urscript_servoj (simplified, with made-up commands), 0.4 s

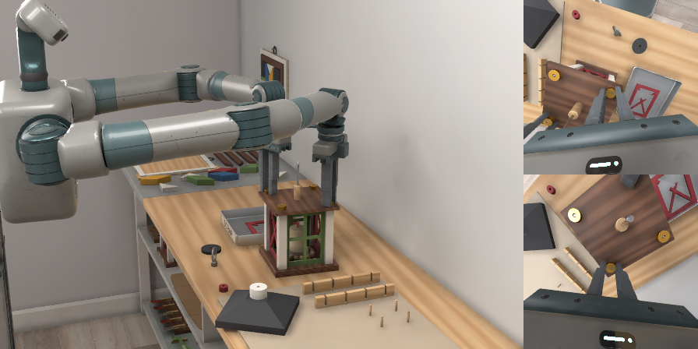R joints 97 10 -100 55 -80 87 85, 768 -76 194, 0 0 -100, 66 75 0, 22. L joints 91 20 -87 89 91 -94 -84, 641 53 195, 0 0 -100, -45 89 0, 22. Torso joints 728. Base. Camera 89 -1940 918, 25 92 -31, 97 -26 -1
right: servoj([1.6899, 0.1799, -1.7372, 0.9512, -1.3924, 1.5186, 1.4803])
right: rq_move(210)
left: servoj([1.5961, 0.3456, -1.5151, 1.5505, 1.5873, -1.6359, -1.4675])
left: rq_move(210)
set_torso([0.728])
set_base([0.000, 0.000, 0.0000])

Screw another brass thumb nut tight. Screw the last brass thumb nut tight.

right: servoj([1.7032, 0.1747, -1.7641, 0.9495, -1.3711, 1.5091, 2.1532])
right: rq_move(254)
left: servoj([1.5948, 0.3460, -1.5083, 1.5505, 1.5839, -1.6403, -2.1485])
left: rq_move(254)
set_torso([0.726])
set_base([0.000, 0.000, 0.0002])
